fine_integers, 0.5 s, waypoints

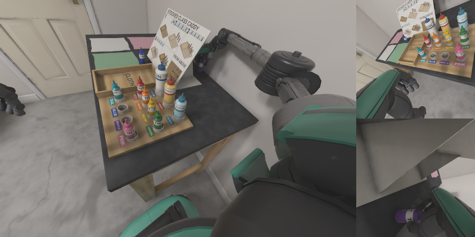R 669 -615 64, 17 -40 -90, 92 39 0, 24, tips 15 27 124, 21 66 126, 4 66 125, -13 60 122, -28 63 109. L 462 141 173, 0 0 -100, -71 71 0, 42, tips 15 -18 125, 22 -75 126, 4 -75 125, -12 -75 122, -28 -78 109. Base. Head -35 40. Camera 161 -48 393, 48 -43 -76, -55 -82 12
66890,-61534,6427,15178,22885,-3471,2418,1452,2696,12423,2149,6620,12593,370,6609,12461,-1268,6049,12167,-2765,6261,10915,46246,14135,17254,-12004,29013,41,4194,1544,-1848,12465,2165,-7550,12587,433,-7535,12531,-1238,-7546,12174,-2788,-7764,10932,0,0,0,-6022,6991

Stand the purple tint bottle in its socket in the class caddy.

59863,-60762,7516,15177,22882,-3469,955,1561,3664,12222,2041,5919,12393,371,6503,12458,-1271,6130,12171,-2752,6341,10916,46354,14671,17927,-11814,29049,-69,4191,1540,-1859,12466,2162,-7555,12585,436,-7541,12527,-1234,-7514,12167,-2783,-7782,10931,8,-14,5,-6024,6990
